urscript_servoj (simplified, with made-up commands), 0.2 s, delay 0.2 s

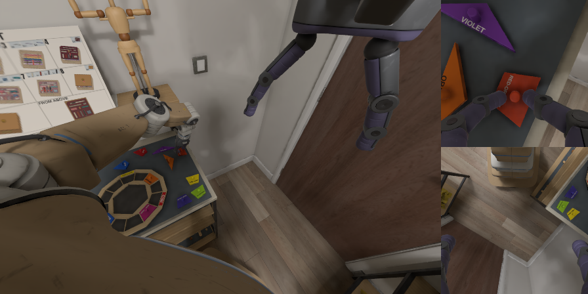R joints 151 -17 -136 55 76 99 -148, 283 24 530, 0 0 -100, 0 100 0, 126, tips 0 -74 146, 0 74 147. L joints 78 24 -129 35 -59 5 -74, 478 514 37, 4 38 -93, 100 -10 0, 17, tips 0 17 146, 0 -17 147. Torso joints 600. Base. Camera 88 42 650, 61 33 -72, 48 -88 0
right: servoj([2.6310, -0.3007, -2.3784, 0.9602, 1.3303, 1.7292, -2.5882])
right: rq_move(0)
right: set_thumb([0.000, -0.074, 0.146])
right: set_index([0.000, 0.074, 0.147])
left: servoj([1.3580, 0.4274, -2.2483, 0.6048, -1.0231, 0.0916, -1.2871])
left: rq_move(220)
left: set_thumb([0.000, 0.017, 0.146])
left: set_index([0.000, -0.017, 0.147])
set_torso([0.600])
set_base([0.000, 0.000, 0.0000])

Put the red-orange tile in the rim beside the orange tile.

left: servoj([1.3481, 0.4201, -2.2528, 0.5844, -1.0156, 0.1010, -1.2913])
left: rq_move(255)
left: set_thumb([0.000, 0.011, 0.146])
left: set_index([0.000, -0.009, 0.147])
set_base([0.000, 0.000, 0.0001])
